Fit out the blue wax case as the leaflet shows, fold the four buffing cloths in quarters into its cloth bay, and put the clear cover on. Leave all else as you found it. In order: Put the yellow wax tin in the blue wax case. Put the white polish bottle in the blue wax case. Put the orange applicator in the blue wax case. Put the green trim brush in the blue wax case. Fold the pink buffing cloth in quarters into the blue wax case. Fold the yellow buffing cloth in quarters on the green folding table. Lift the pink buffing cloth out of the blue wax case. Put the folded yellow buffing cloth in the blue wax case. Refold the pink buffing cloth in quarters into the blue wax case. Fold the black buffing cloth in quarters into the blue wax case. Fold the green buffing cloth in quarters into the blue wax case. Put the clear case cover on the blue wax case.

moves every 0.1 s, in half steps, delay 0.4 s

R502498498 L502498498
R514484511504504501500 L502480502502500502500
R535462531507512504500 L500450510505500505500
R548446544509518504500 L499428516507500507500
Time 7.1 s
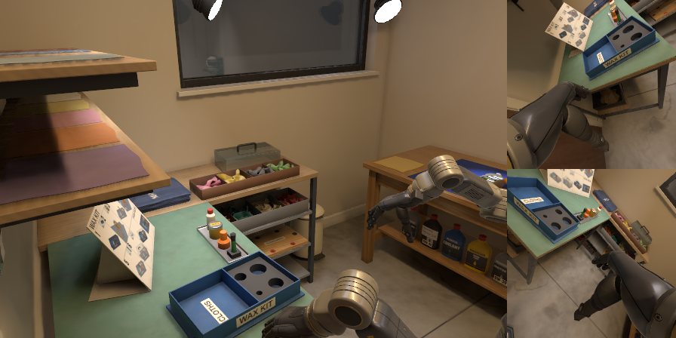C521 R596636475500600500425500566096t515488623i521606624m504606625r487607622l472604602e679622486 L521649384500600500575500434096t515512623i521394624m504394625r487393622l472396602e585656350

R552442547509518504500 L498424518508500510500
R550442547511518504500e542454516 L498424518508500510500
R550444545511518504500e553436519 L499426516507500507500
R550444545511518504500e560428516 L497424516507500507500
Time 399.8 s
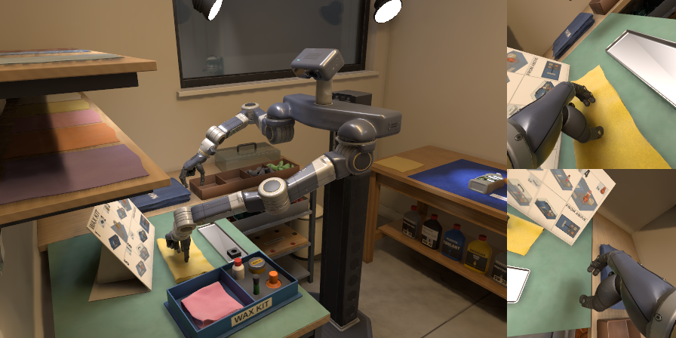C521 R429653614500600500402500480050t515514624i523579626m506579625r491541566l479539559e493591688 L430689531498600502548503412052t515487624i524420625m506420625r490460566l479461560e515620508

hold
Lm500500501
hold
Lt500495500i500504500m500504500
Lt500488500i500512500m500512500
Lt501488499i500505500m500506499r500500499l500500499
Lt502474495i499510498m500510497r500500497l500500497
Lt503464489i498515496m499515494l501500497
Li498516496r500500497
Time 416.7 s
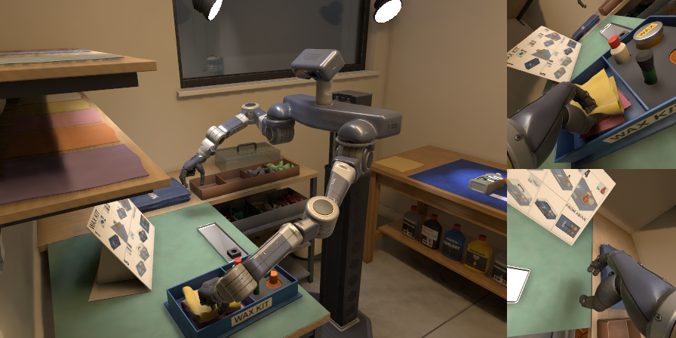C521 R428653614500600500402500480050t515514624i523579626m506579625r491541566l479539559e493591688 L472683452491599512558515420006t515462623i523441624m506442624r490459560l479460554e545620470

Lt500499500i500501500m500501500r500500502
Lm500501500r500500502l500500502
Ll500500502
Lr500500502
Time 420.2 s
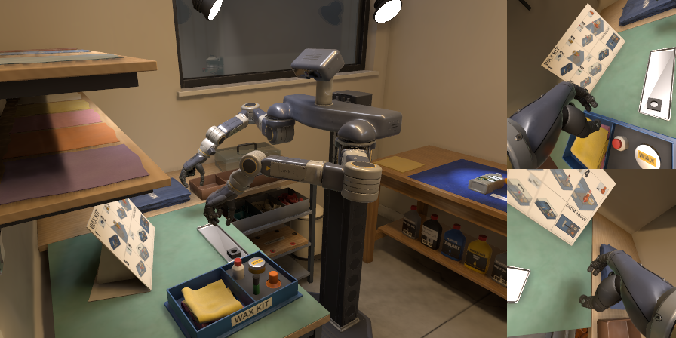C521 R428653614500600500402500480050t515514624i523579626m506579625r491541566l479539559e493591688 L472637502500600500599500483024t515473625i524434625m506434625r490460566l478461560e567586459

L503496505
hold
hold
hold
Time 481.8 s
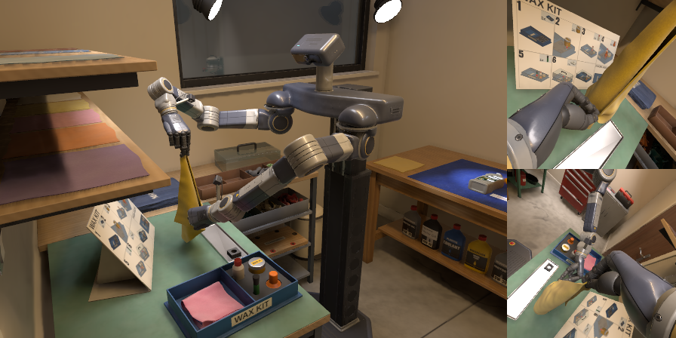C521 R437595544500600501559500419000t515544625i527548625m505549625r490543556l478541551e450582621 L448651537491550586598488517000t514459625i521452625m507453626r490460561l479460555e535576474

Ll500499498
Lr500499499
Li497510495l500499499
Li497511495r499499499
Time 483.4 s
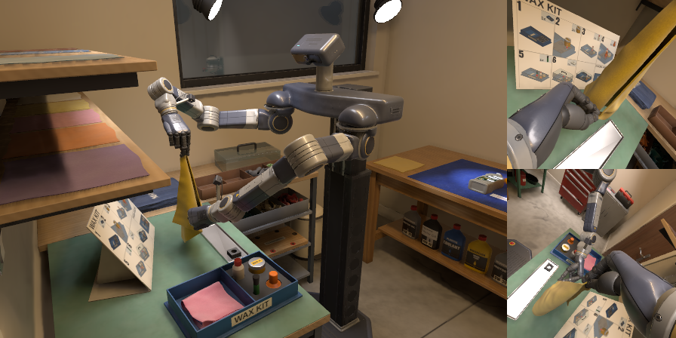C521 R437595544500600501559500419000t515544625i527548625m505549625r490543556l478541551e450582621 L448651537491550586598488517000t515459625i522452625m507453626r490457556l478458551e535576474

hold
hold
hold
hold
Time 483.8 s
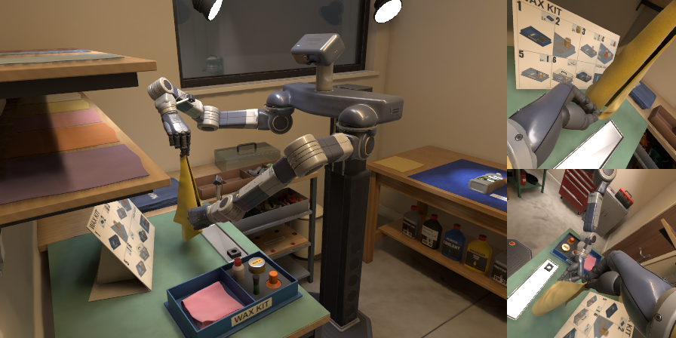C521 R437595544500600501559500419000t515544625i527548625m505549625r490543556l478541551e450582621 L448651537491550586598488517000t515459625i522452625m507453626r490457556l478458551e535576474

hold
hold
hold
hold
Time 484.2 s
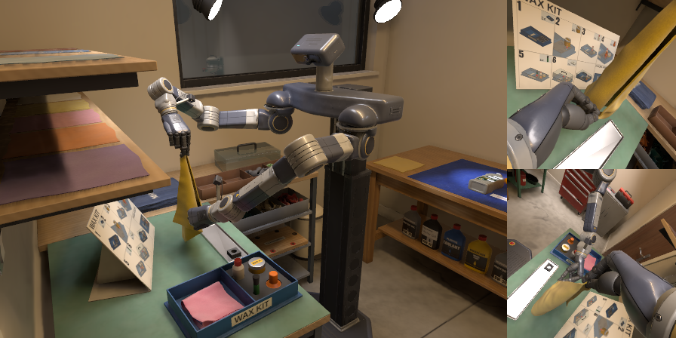C521 R437595544500600501559500419000t515544625i527548625m505549625r490543556l478541551e450582621 L448651537491550586598488517000t515459625i522452625m507453626r490457556l478458551e535576474

hold
hold
hold
hold
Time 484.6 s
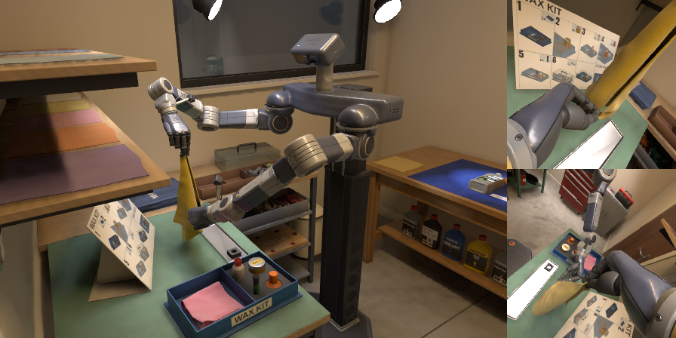C521 R437595544500600501559500419000t515544625i527548625m505549625r490543556l478541551e450582621 L448651537491550586598488517000t515459625i522452625m507453626r490457556l478458551e535576474

hold
hold
hold
hold
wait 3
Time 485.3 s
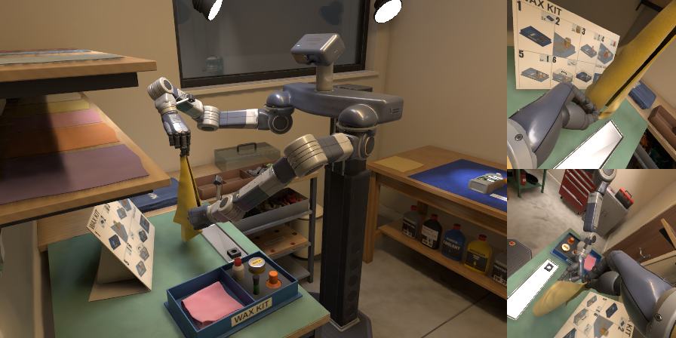C521 R437595544500600501559500419000t515544625i527548625m505549625r490543556l478541551e450582621 L448651537491550586598488517000t515459625i522452625m507453626r490457556l478458551e535576474

hold
hold
hold
hold
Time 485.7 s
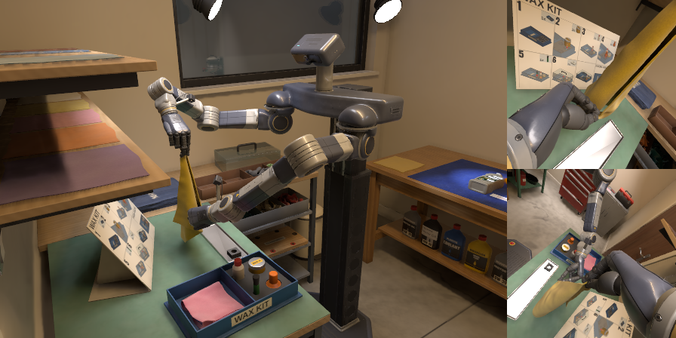C521 R437595544500600501559500419000t515544625i527548625m505549625r490543556l478541551e450582621 L448651537491550586598488517000t515459625i522452625m507453626r490457556l478458551e535576474

hold
hold
hold
hold
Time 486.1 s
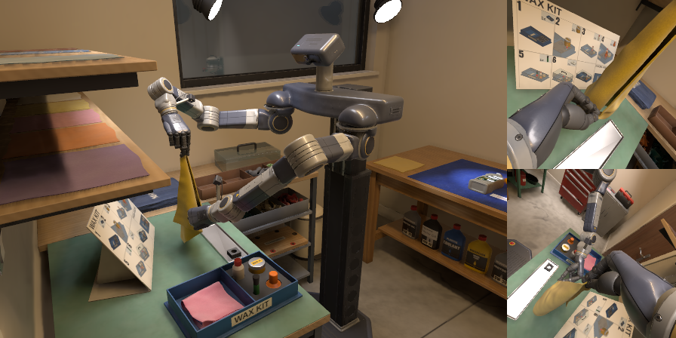C521 R437595544500600501559500419000t515544625i527548625m505549625r490543556l478541551e450582621 L448651537491550586598488517000t515459625i522452625m507453626r490457556l478458551e535576474

hold
hold
hold
hold
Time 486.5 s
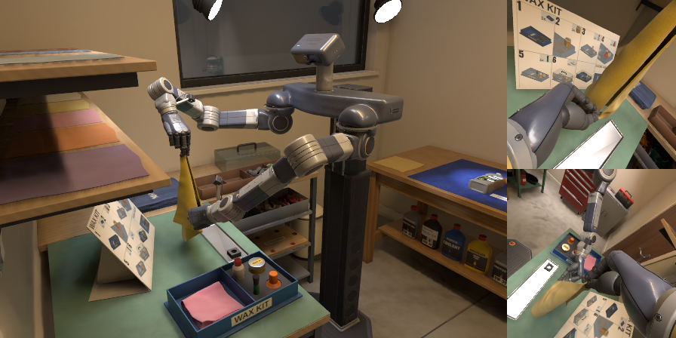C521 R437595544500600501559500419000t515544625i527548625m505549625r490543556l478541551e450582621 L448651537491550586598488517000t515459625i522452625m507453626r490457556l478458551e535576474

hold
hold
hold
hold
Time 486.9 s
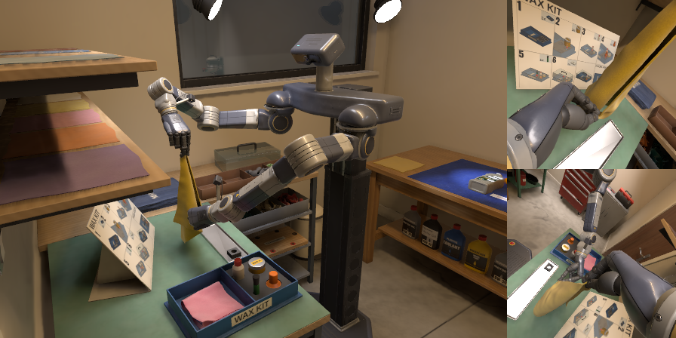C521 R437595544500600501559500419000t515544625i527548625m505549625r490543556l478541551e450582621 L448651537491550586598488517000t515459625i522452625m507453626r490457556l478458551e535576474

hold
hold
hold
hold
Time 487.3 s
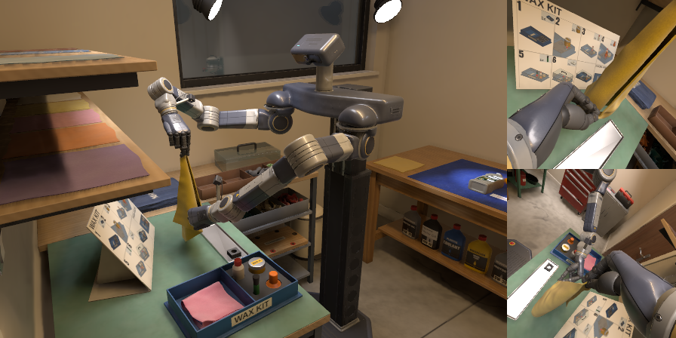C521 R437595544500600501559500419000t515544625i527548625m505549625r490543556l478541551e450582621 L448651537491550586598488517000t515459625i522452625m507453626r490457556l478458551e535576474

hold
hold
hold
hold
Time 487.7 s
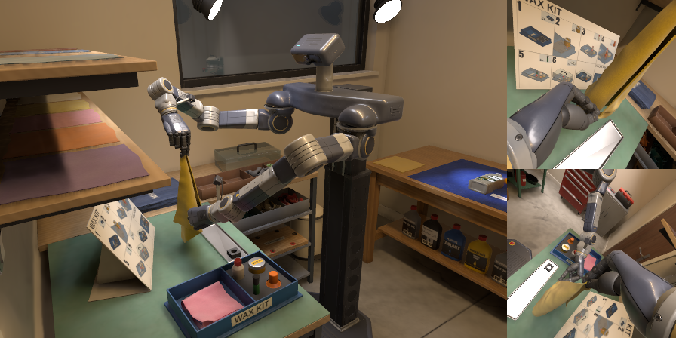C521 R437595544500600501559500419000t515544625i527548625m505549625r490543556l478541551e450582621 L448651537491550586598488517000t515459625i522452625m507453626r490457556l478458551e535576474

hold
hold
hold
hold
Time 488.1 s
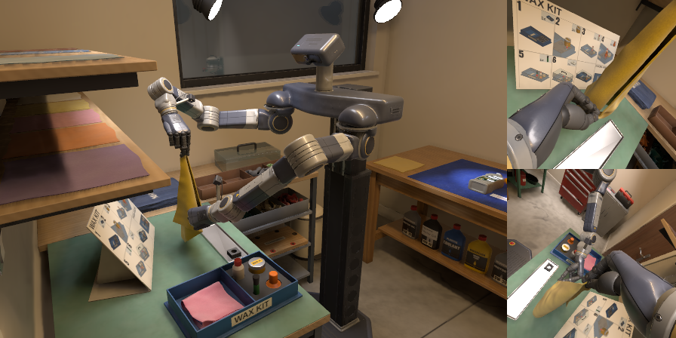C521 R437595544500600501559500419000t515544625i527548625m505549625r490543556l478541551e450582621 L448651537491550586598488517000t515459625i522452625m507453626r490457556l478458551e535576474

hold
hold
hold
hold
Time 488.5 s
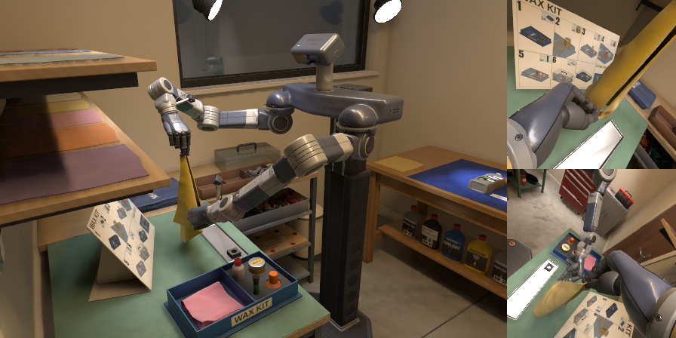C521 R437595544500600501559500419000t515544625i527548625m505549625r490543556l478541551e450582621 L448651537491550586598488517000t515459625i522452625m507453626r490457556l478458551e535576474

hold
hold
hold
hold
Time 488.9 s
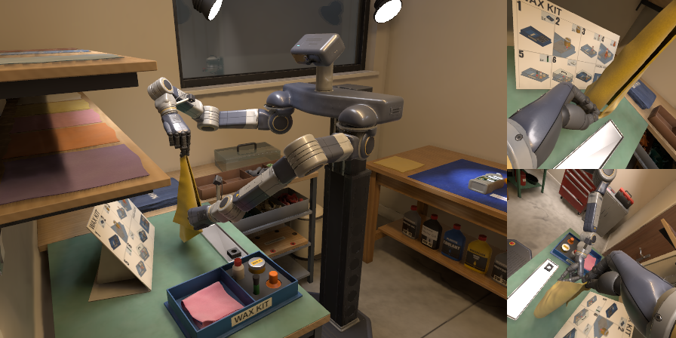C521 R437595544500600501559500419000t515544625i527548625m505549625r490543556l478541551e450582621 L448651537491550586598488517000t515459625i522452625m507453626r490457556l478458551e535576474

hold
hold
hold
hold
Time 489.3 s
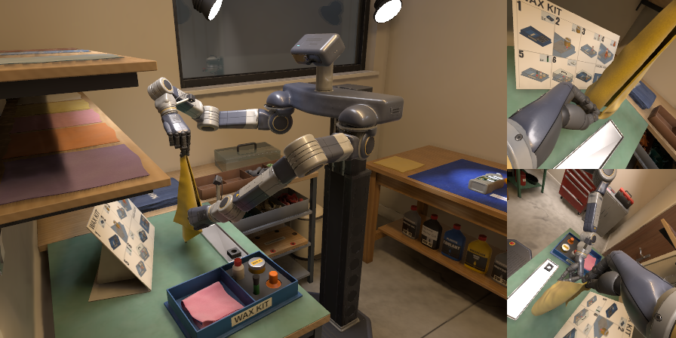C521 R437595544500600501559500419000t515544625i527548625m505549625r490543556l478541551e450582621 L448651537491550586598488517000t515459625i522452625m507453626r490457556l478458551e535576474

hold
hold
hold
hold
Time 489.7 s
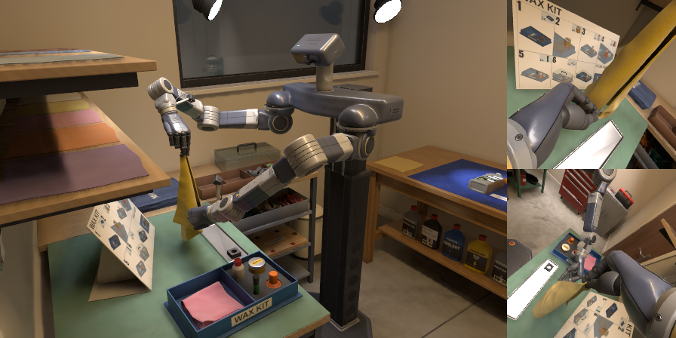C521 R437595544500600501559500419000t515544625i527548625m505549625r490543556l478541551e450582621 L448651537491550586598488517000t515459625i522452625m507453626r490457556l478458551e535576474

hold
hold
hold
hold
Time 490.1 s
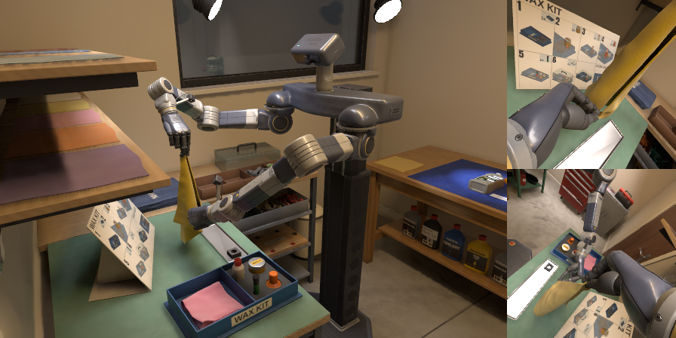C521 R437595544500600501559500419000t515544625i527548625m505549625r490543556l478541551e450582621 L448651537491550586598488517000t515459625i522452625m507453626r490457556l478458551e535576474

hold
hold
hold
hold
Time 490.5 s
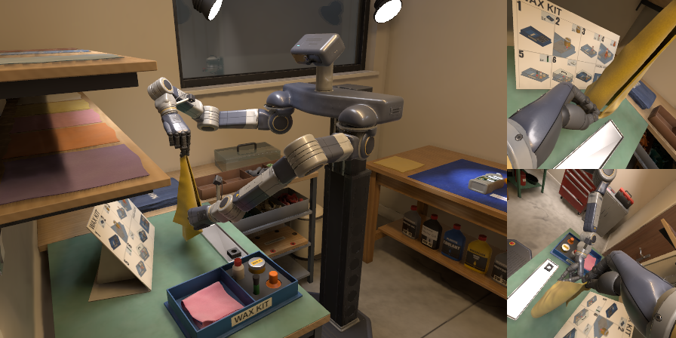C521 R437595544500600501559500419000t515544625i527548625m505549625r490543556l478541551e450582621 L448651537491550586598488517000t515459624i522452625m507453626r490457556l478458551e535576474

hold
hold
hold
hold
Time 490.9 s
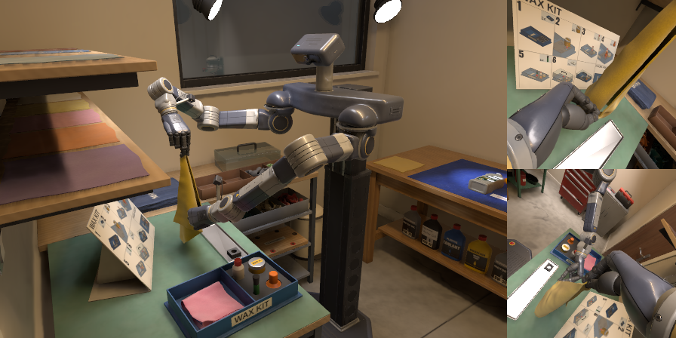C521 R437595544500600501559500419000t515544625i527548625m505549625r490543556l478541551e450582621 L448651537491550586598488517000t515459625i522452625m507453626r490457556l478458551e535576474

hold
hold
hold
hold
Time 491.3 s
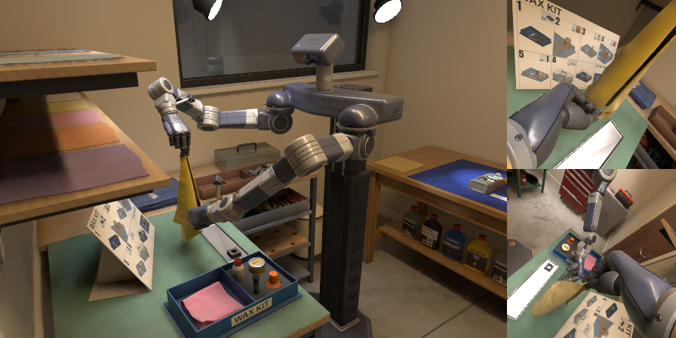C521 R437595544500600501559500419000t515544625i527548625m505549625r490543556l478541551e450582621 L448651537491550586598488517000t515459625i522452625m507453626r490457556l478458551e535576474

hold
hold
hold
hold
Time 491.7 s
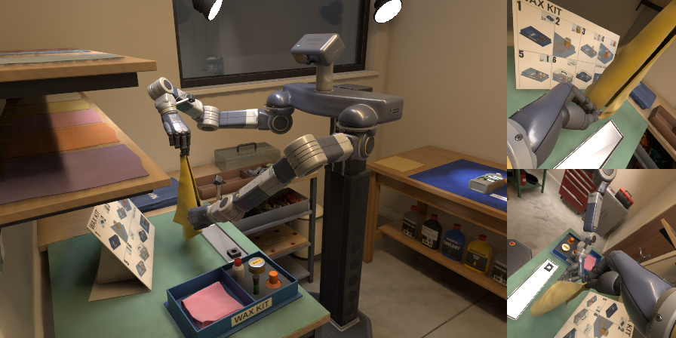C521 R437595544500600501559500419000t515544625i527548625m505549625r490543556l478541551e450582621 L448651537491550586598488517000t515459625i522452625m507453626r490457556l478458551e535576474

hold
hold
hold
hold
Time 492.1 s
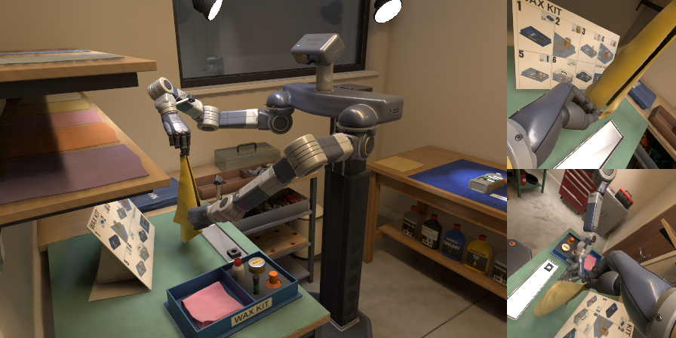C521 R437595544500600501559500419000t515544625i527548625m505549625r490543556l478541551e450582621 L448651537491550586598488517000t515459624i522452625m507453626r490457556l478458551e535576474

hold
hold
hold
hold
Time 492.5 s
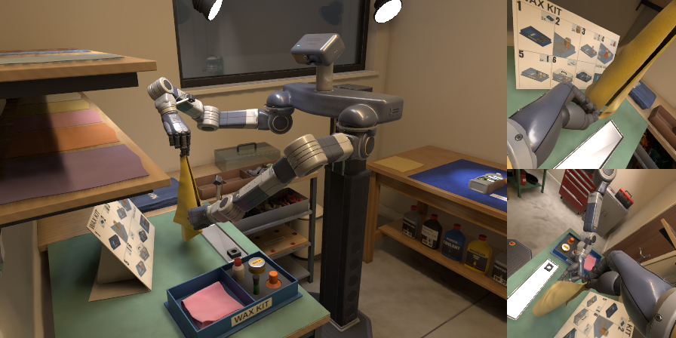C521 R437595544500600501559500419000t515544625i527548625m505549625r490543556l478541551e450582621 L448651537491550586598488517000t515459624i522452625m507453626r490457556l478458551e535576474

hold
hold
hold
hold
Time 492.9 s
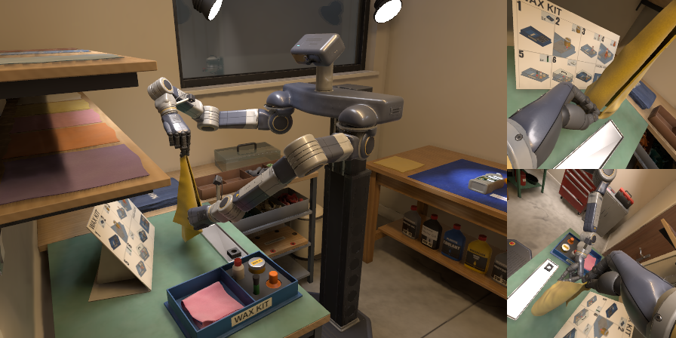C521 R437595544500600501559500419000t515544625i527548625m505549625r490543556l478541551e450582621 L448651537491550586598488517000t515459624i522452625m507453626r490457556l478458551e535576474

hold
hold
hold
hold
hold
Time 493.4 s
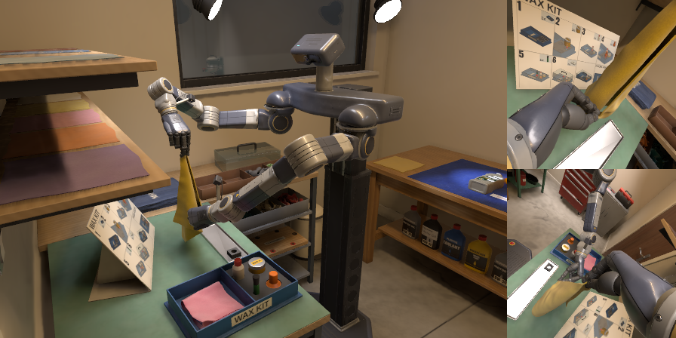C521 R437595544500600501559500419000t515544625i527548625m505549625r490543556l478541551e450582621 L448651537491550586598488517000t515459624i522452625m507453626r490457556l478458551e535576474

hold
hold
hold
hold
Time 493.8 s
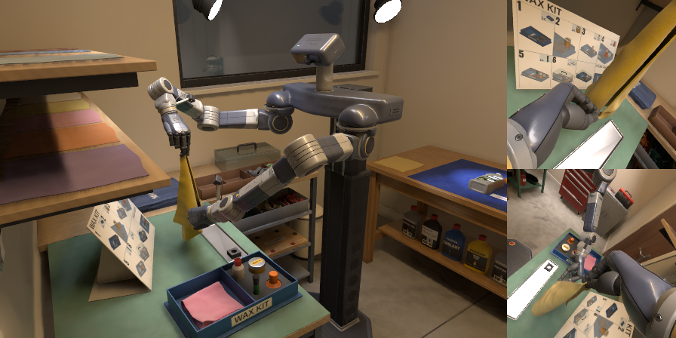C521 R437595544500600501559500419000t515544625i527548625m505549625r490543556l478541551e450582621 L448651537491550586598488517000t515459624i522452625m507453626r490457556l478458551e535576474

hold
hold
hold
hold
